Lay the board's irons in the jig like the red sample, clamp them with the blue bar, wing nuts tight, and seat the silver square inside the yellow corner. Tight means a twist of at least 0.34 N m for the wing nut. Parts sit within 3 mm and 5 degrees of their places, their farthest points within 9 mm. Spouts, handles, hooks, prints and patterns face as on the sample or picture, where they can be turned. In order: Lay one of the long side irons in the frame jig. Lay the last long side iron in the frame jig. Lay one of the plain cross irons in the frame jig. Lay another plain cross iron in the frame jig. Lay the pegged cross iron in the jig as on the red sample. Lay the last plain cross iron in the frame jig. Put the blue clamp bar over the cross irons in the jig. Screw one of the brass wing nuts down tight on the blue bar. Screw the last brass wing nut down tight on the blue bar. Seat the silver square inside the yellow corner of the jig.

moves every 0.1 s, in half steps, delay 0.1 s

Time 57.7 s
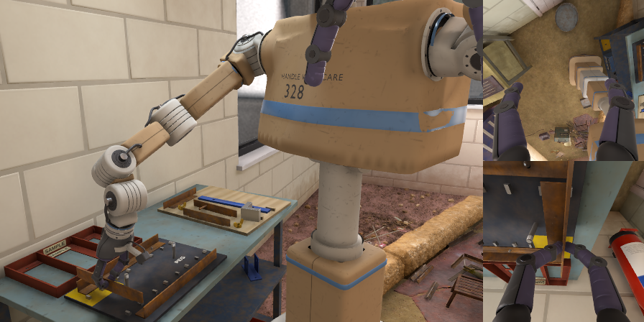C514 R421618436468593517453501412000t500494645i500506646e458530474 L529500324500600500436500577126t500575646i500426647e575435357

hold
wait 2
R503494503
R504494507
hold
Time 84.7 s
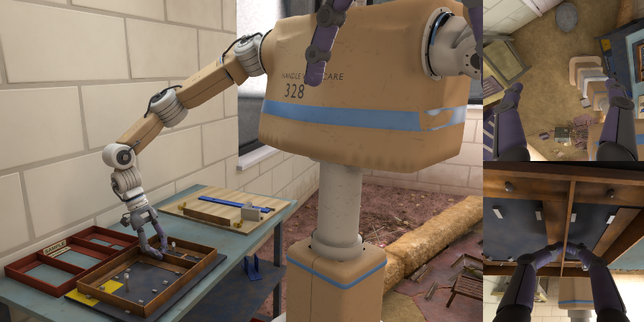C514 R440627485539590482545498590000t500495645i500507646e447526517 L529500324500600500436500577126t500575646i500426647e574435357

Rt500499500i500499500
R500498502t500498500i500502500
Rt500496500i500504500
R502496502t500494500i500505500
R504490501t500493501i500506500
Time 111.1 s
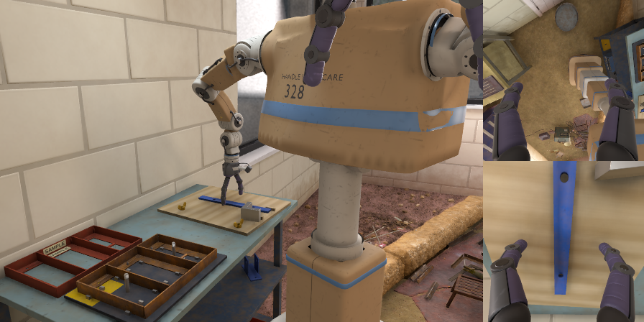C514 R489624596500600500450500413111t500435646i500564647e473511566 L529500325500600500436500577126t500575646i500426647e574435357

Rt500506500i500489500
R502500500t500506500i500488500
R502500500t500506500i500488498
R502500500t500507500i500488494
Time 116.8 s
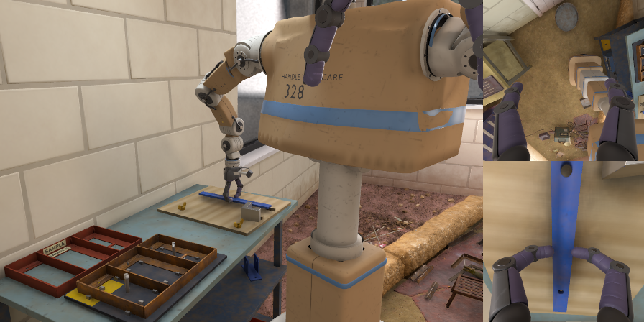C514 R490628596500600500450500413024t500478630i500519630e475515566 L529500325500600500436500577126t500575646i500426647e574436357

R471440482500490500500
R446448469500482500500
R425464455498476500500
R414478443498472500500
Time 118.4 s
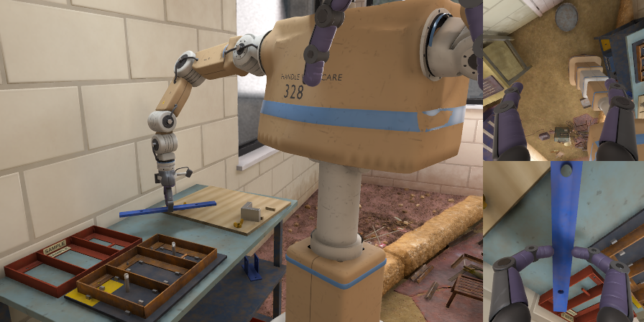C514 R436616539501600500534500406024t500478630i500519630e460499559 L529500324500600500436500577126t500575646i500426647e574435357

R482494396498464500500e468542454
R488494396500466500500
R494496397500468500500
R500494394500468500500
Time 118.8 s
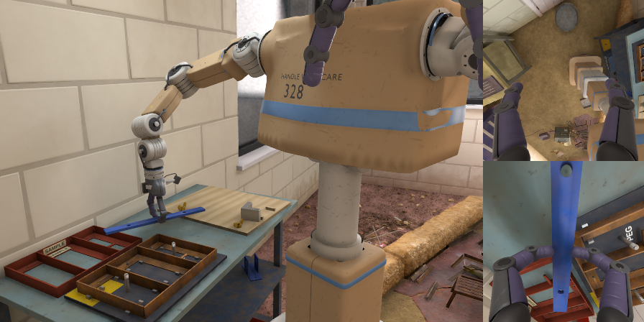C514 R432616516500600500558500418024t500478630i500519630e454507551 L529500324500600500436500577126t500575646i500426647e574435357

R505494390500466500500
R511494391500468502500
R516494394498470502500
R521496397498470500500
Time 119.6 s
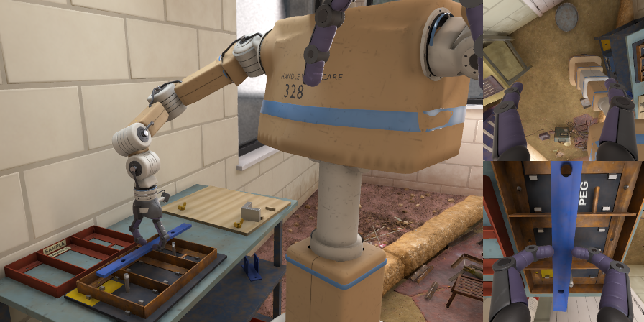C514 R437618474500600500587500450024t500478630i500519630e446522522 L529500324500600500436500577126t500575646i500426647e575435357

R509510484
R505504495
hold
R502494500498498500500
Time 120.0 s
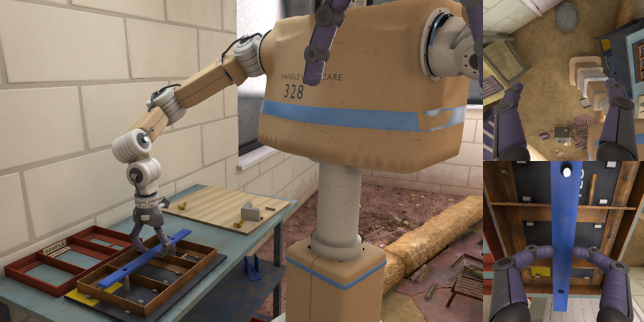C514 R438620470500600500588500453024t500478630i500519630e446525516 L529500324500600500436500577126t500575646i500426647e575435357

hold
R504494501500500500500
hold
hold
R502494500
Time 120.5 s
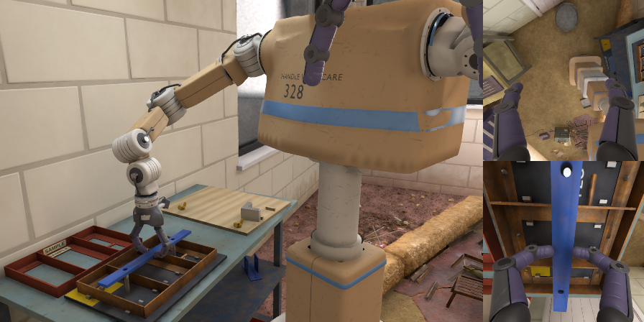C514 R438620470500600500588500453024t500478630i500519630e446525517 L529500324500600500436500577126t500575646i500426647e575435357

hold
R502494500500500502500
R504496499
R505498497502498502500
R504500499
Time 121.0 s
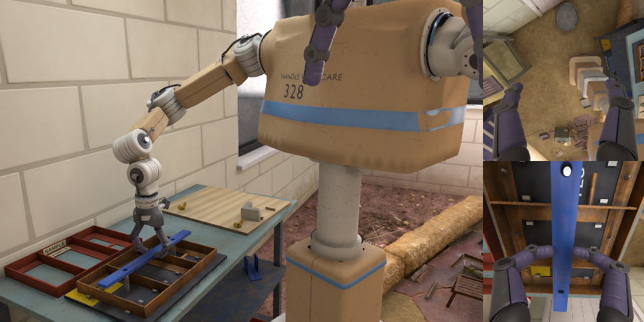C514 R438621470500600500588500453024t500478630i500519630e446525517 L529500324500600500436500577126t500575646i500426647e575435357

R502500500
R502502502
R502506502
R502512500
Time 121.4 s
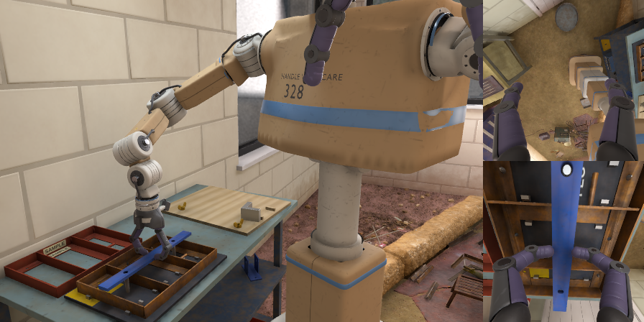C514 R438622470499600501589501454024t500478630i500519630e447526515 L529500324500600500436500577126t500575646i500426647e575435357

R502510500
R502508500
R502504500
R502502500
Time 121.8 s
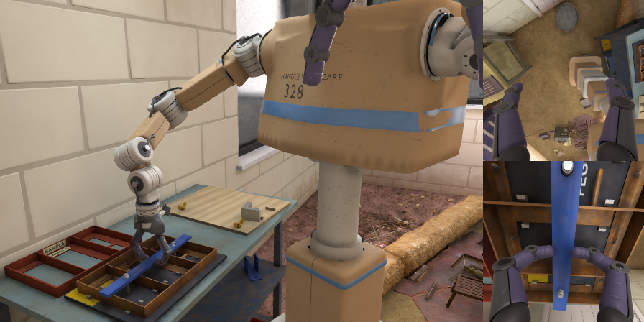C514 R438626470500600501589501454024t500478630i500519630e448527514 L529500324500600500436500577126t500575646i500426647e575435357

R502500500
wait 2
Rt500506497i500490495
Rt500500501i500499500
Rt500498500i500502500
R502494500t500496500i500504500
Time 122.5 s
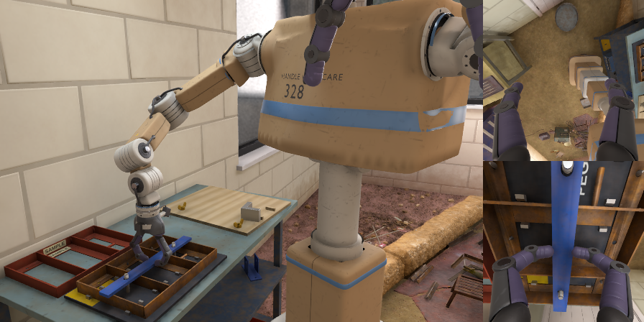C514 R438626470499600501589501454025t500478630i500520631e448528514 L529500324500600500436500577126t500575646i500426647e574435357

R502494502t500492500i500509500
R504490501t500492500i500509500
R504478501t500497500i500506500
R502466502i500502500
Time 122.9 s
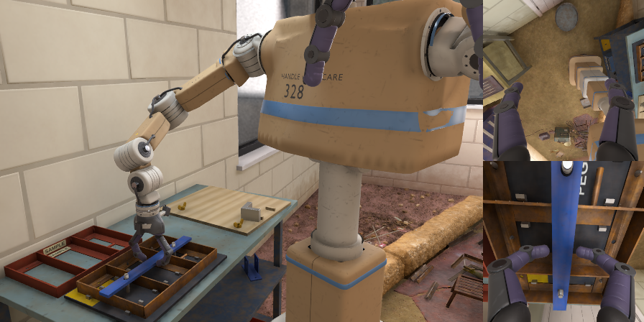C514 R438625469499600501589501454041t500470630i500527631e448527514 L529500324500600500436500577126t500575646i500426647e574435357

R502458502
R502458502
R502470502
hold
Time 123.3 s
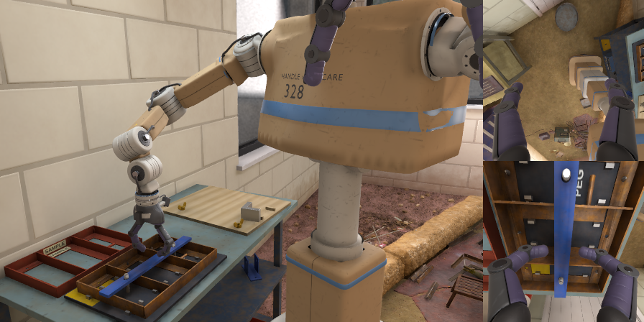C514 R438618470499600501589501454043t500470630i500529631e446524517 L529500324500600500436500577126t500575646i500426647e575435357

hold
R502498500
hold
Rt500495505i500505505
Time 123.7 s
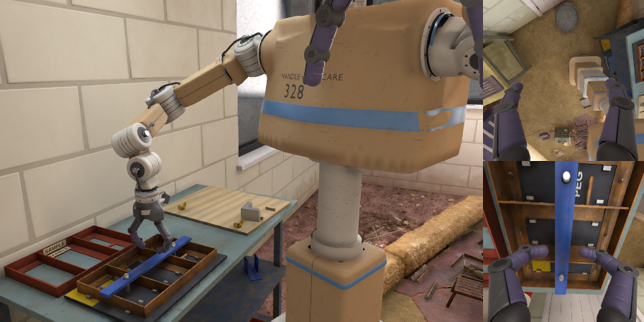C514 R438616470499600501589501454042t500470630i500529631e446524517 L529500324500600500436500577126t500575646i500426647e574435357

Rt500482514i500519514
Rt500471516i500534516
Rt500465510i500537510
Rt500477503
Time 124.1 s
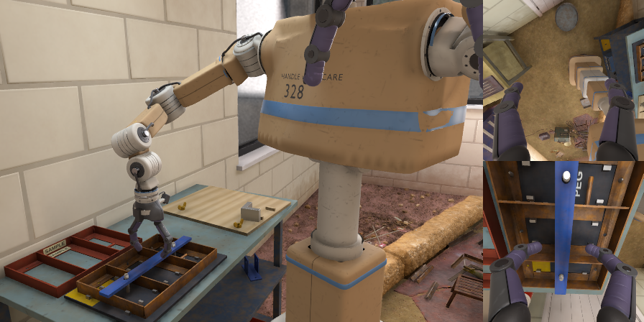C514 R438616469499600501589501454079t500453644i500549644e446524516 L529500324500600500436500577126t500575646i500426647e574435357

Rt500485499i500511499
Ri500503499
hold
R502494502t500504500i500495500
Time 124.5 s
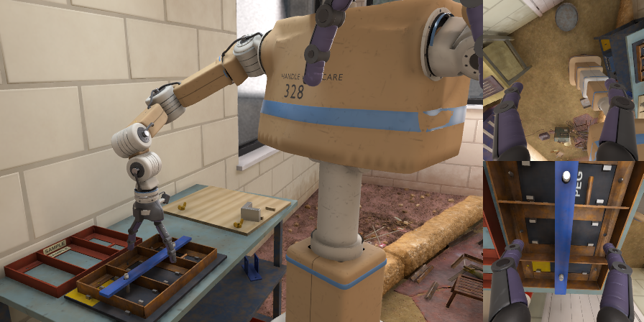C514 R438616469499600501589501454126t500427646i500573647e446524516 L529500324500600500436500577126t500575646i500426647e574435357

R503484503t500513500i500488500
R502474508498502502500i500489500
R501466522498502509500t500509499i500490499
R500464539497502513500t500506499i500489499
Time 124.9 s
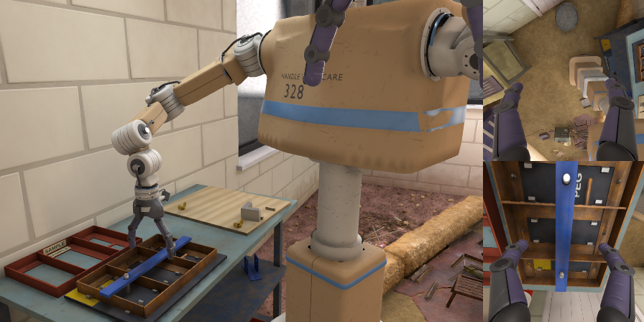C514 R438614470499600500588501453109t500437647i500563647e445522518 L529500324500600500436500577126t500575646i500426647e574435357

R500470559497502517500t500505500i500489500
R500478576500502520500t500506500i500488500
R505488581503504522500t500507500i500487500
R509494580506504519500t500508500i500488500
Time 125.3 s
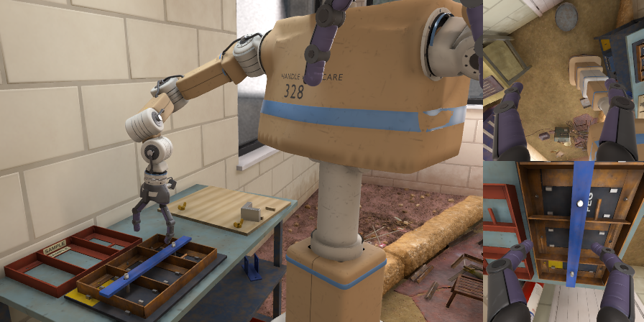C514 R437608482486599499587512452090t500444646i500550647e447517532 L529500324500600500436500577126t500575646i500426647e575435357

R513496579511506514500t500508500i500488500
R517498580515506511500t500508500i500488500
R523498577518506506500t500508500i500488500
R529498578519506502500t500508500i500488500
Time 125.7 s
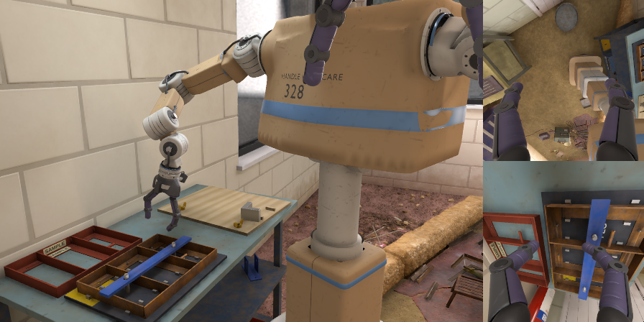C514 R439607500474596507583525450065t500454646i500536647e451513542 L529500324500600500436500577126t500575646i500426647e574435357

R536498572520508498500t500511500i500488500
R543498568522508495500t500512500i500488500e497502495
R550498563521508491500t500512500i500490500e491500488
R555498558519510486500t500512500i500495500e491498486
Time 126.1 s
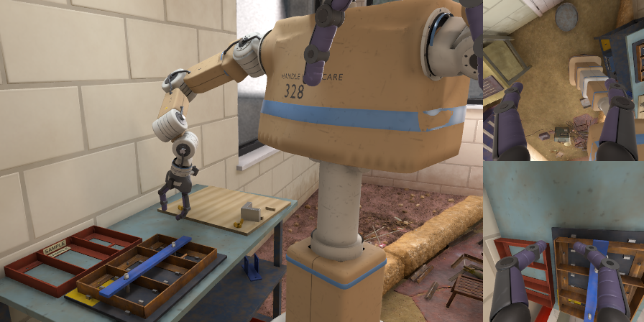C514 R446607517476594522580532450038t500467646i500522647e452513545 L529500325500600500436500577126t500575646i500426647e574435357

R560498552517510482500t500512500i500496500e491496488
R563496544513510477500t500502500i500496499e492490491
R564496540511510473500t500507497i500486495e495488497
R564498533507508474500t500503499i500497499e499488504
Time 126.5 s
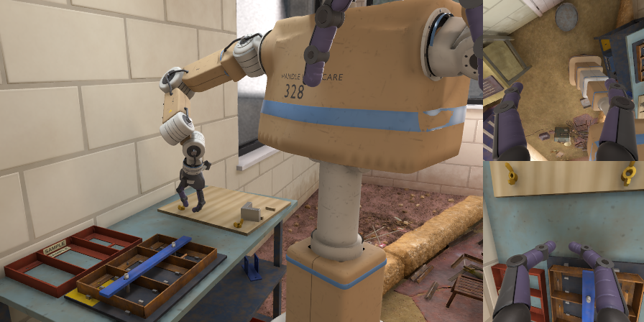C514 R459607529490593535581528448019t500480646i500515647e450511543 L529500324500600500436500577126t500575646i500426647e574435357

R569498528502508473500t500511497i500489495
R573498523500510471500t500501502i500507503
R576500520498510474500t500501500i500500501
R579504518497508476500t500498502i500508503
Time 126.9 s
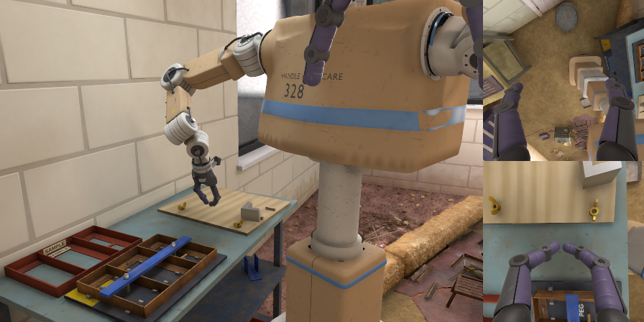C514 R474607535511592538581513443003t500487644i500507643e452509546 L529500324500600500436500577126t500575646i500426647e574435357

R577514514496508482500t500499501
R566524510497506488500i500505501
R544532507
R521536502500502498500
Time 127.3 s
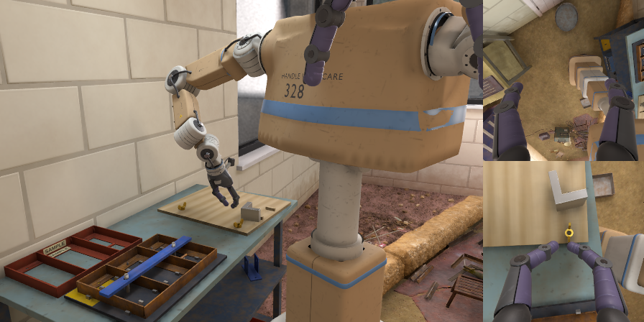C514 R490611539526590535579501439013t500484646i500514646e454511548 L529500325500600500436500577126t500575646i500426647e574435357

R510528500
R506518499
hold
R502500500
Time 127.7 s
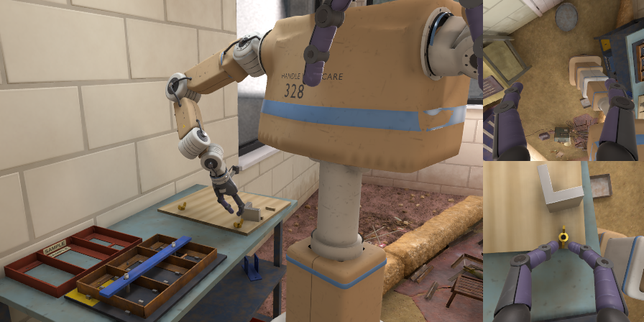C514 R493617539527590535579500438014t500484646i500515646e454515546 L529500324500600500436500577126t500575646i500426647e574435357

hold
hold
R502514500
R502530500
R502536502
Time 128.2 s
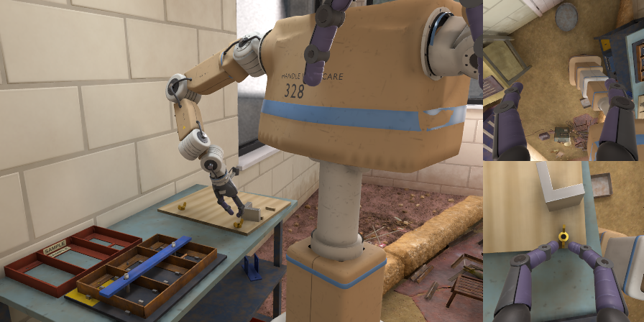C514 R493619539527590535579500438014t500484646i500515646e454516546 L529500324500600500436500577126t500575646i500426647e574435357

R502534502t500505500i500496500
R502524500
R502516498t500505500i500496500
R502508500t500505500i500495500
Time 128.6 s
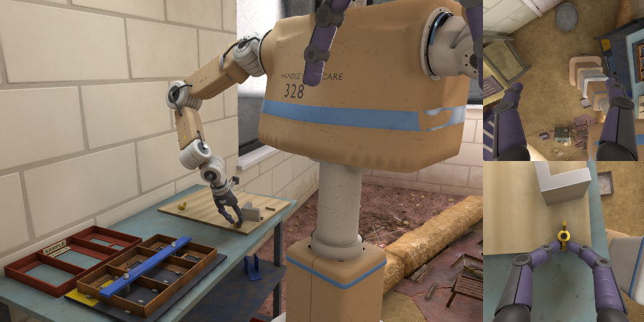C514 R493627539527590535579500438008t500488646i500513646e455521543 L529500324500600500436500577126t500575646i500426647e574435357

R502502500t500505500
Rt500503500i500498500
Rt500511494i500483491
Rt500522486i500467479
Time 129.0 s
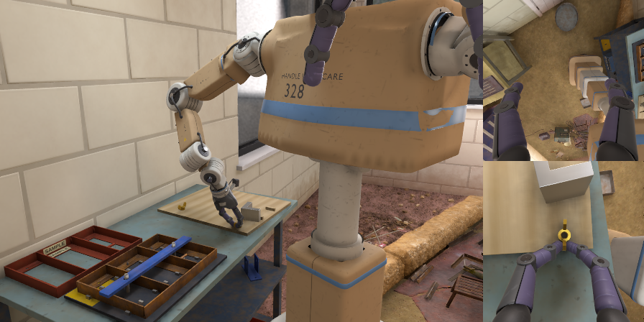C514 R493628539527590535579500438002t500492647i500510647e455522543 L529500324500600500436500577126t500575646i500426647e574435357

Rt500529479i500458467
R504494501t500528481i500459469
R504482499
R502464500i500458469
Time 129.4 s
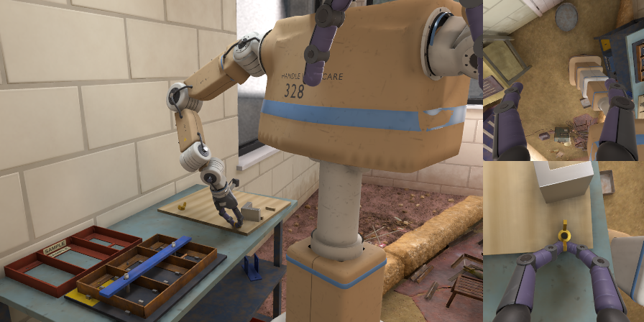C514 R493628539527590535579500438000t500494645i500509646e455522543 L529500325500600500436500577126t500575646i500426647e574435357

R502442500
R497426497500498500500
R474424483500488500500
R450432466500478498500
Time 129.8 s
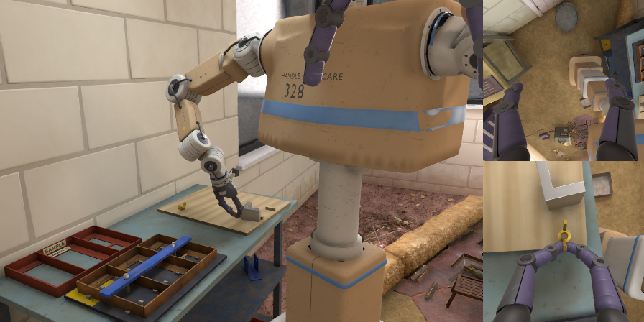C514 R492617539526590534579500439000t500494645i500509646e454515547 L529500325500600500436500577126t500575646i500426647e574435357

R434456449502470498500e465496450
R425478436502464500500e454504420
R424492430502462502500e453500404
R429496427502462502500e455492397
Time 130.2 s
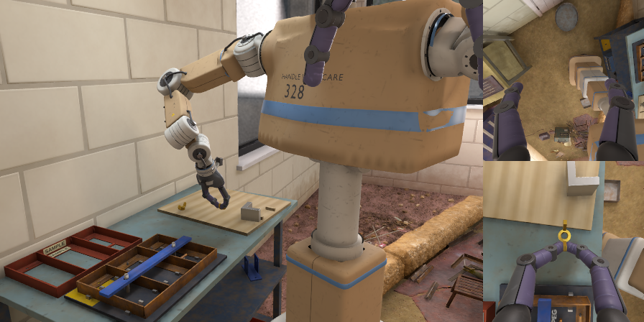C514 R478607528519590539590499457000t500494645i500509646e448512538 L529500324500600500436500577126t500575646i500426647e574435357

R434496422500460500500e462486388
R442496420500462500500e470478388
R445496416500462502500e481480383
R453498414500462502500e493486391
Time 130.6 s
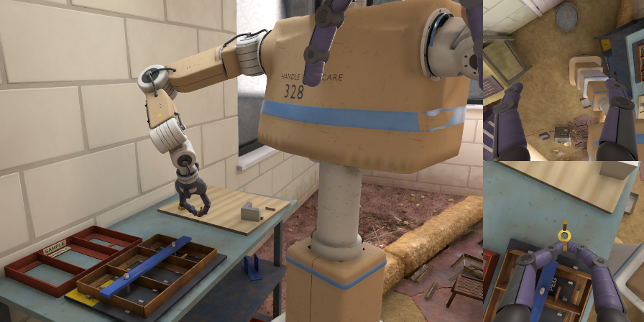C514 R463607511507590543599499484000t500494645i500509646e440509515 L529500324500600500436500577126t500575646i500426647e574435357

R459500413500462500500e502486393
R465504415500466500500
R475514430500474500500
R485526450498482502500
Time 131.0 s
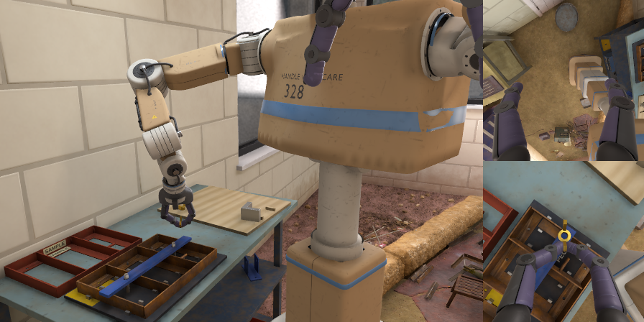C514 R453608493495590544599499512000t500494645i500509646e440506493 L529500324500600500436500577126t500575646i500426647e575435357

R493526475498490502500
R498520492498494500500
hold
R502502502
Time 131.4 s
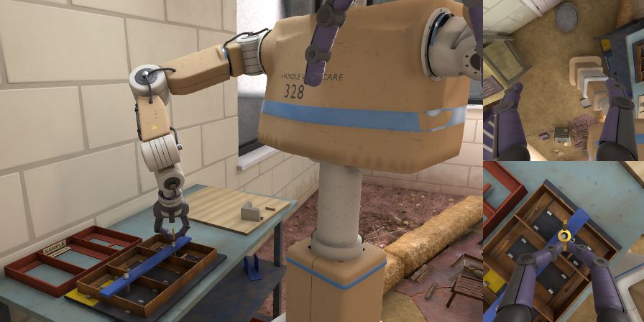C514 R450613485491590543598500521000t500494645i500509646e443510486 L529500324500600500436500577126t500575646i500426647e575435357

hold
hold
hold
hold
R503496503
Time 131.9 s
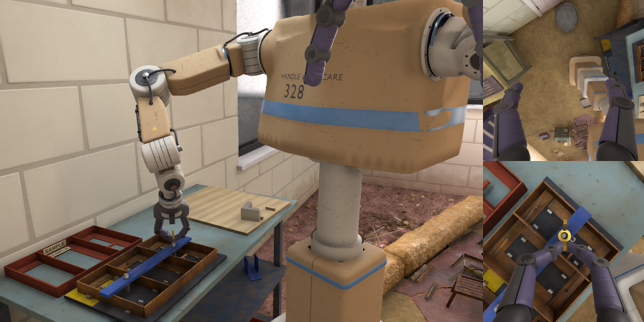C514 R450614485491590543598500521000t500494645i500509646e443511486 L529500324500600500436500577126t500575646i500426647e575435357

hold
R501496504
R500496502
hold
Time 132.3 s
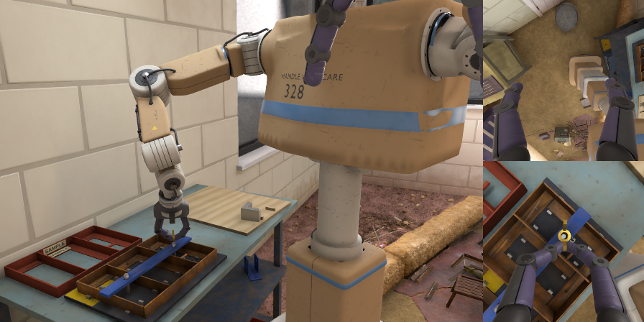C514 R450614486491590543598500521000t500494645i500509646e443511487 L529500324500600500436500577126t500575646i500426647e575435357

Rt500526483i500458468
R502500502500500498500
R500504500497500497500
R500506500497500495500
R502506500
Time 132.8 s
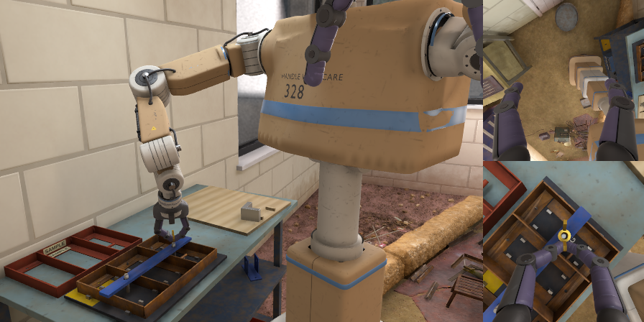C514 R450615485492590542598499521000t500494645i500509646e442511487 L529500324500600500436500577126t500575646i500426647e575435357

R502506502
R502504502
R502504502
R502506500
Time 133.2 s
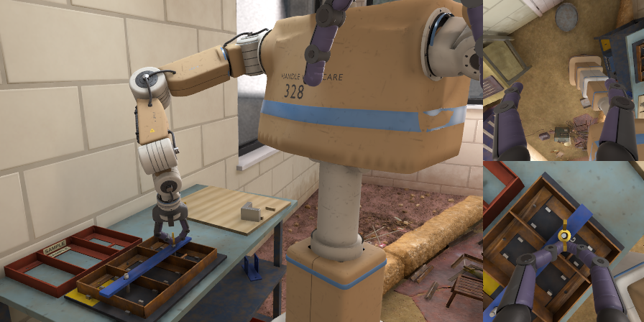C514 R450616485494591541598497521000t500494645i500509646e443512488 L529500324500600500436500577126t500575646i500426647e575435357

R502504500
R502500500
hold
hold
Rt500514493i500476487
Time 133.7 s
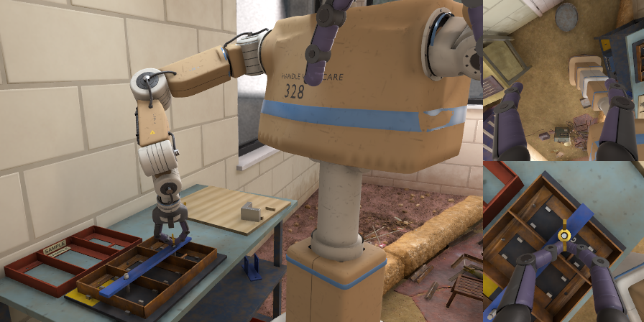C514 R450617486494591542598497521000t500494645i500509646e443512487 L529500324500600500436500577126t500575646i500426647e574435357

R502498500t500499500i500499500
R502496500t500498500i500502500
R500496500t500496500i500504500
R489494494
R477490489i500502500
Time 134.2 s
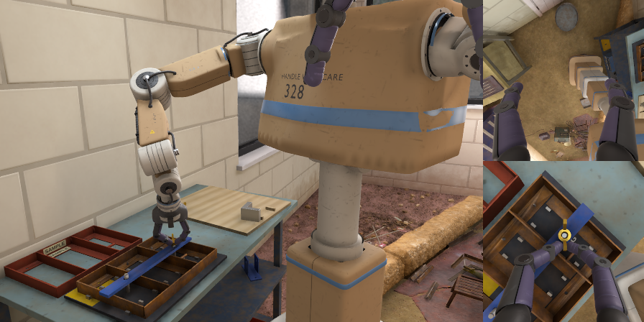C514 R450617485494591541598497521006t500490645i500513646e443512487 L529500324500600500436500577126t500575646i500426647e574435357

R468488495496502501500
R462488506492502500500i500496498
R466492522492504500500i500494497
R473494535492504500500i500491497e489494552
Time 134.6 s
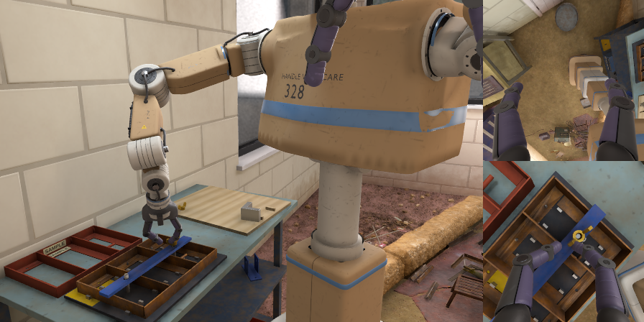C514 R443616485495592538598497520015t500489645i500521648e441510490 L529500324500600500436500577126t500575646i500426647e574435357

R487496544492502500500i500490496e491498561
R504498548492502500500i500493498
R521498542492504500500i500497499
R536498533494504499500
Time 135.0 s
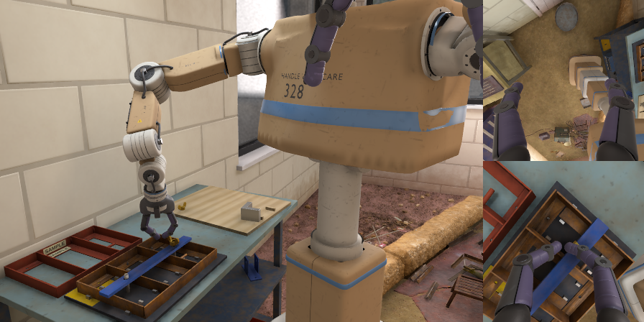C514 R441615492496595532598498518002t500489645i500508643e439508502 L529500324500600500436500577126t500575646i500426647e575435357

R554498525494504499500i500504502
R567498516491504498500i500507503
R562498505491504498500i500509504
R550498493492504500500i500510504
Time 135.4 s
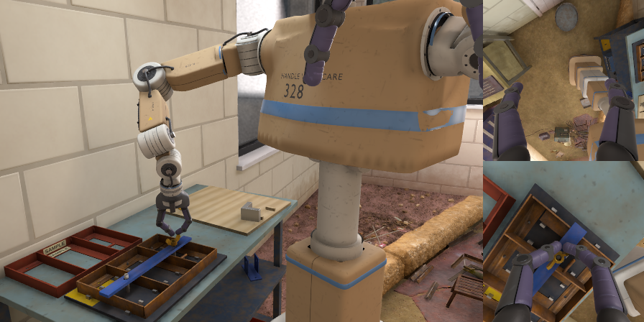C514 R452615497498596527599498515003t500489645i500509644e439508511 L529500324500600500436500577126t500575646i500426647e575435357

R535498480492502500500t500497500i500504502
R526498470491502498500i500501501
R512498461491504498500i500499500
R497498460492504500500
